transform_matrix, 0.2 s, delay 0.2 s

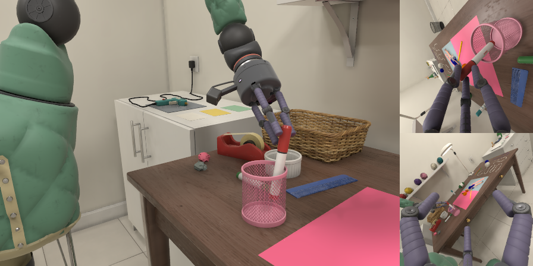R 427 -89 317, 56 83 -9, 82 -56 -10, 102. L 380 483 160, 73 -18 -66, -68 -14 -72, 23. Camera 773 74 321, -82 50 -27, 53 85 -4
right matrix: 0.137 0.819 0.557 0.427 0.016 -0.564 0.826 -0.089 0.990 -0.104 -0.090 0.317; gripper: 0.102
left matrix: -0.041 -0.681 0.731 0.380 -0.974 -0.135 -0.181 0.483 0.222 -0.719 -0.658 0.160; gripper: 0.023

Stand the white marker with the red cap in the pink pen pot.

right matrix: 0.135 0.820 0.557 0.427 0.014 -0.563 0.826 -0.089 0.991 -0.104 -0.088 0.317
left matrix: -0.038 -0.687 0.726 0.380 -0.975 -0.132 -0.177 0.476 0.217 -0.715 -0.665 0.126; gripper: 0.015
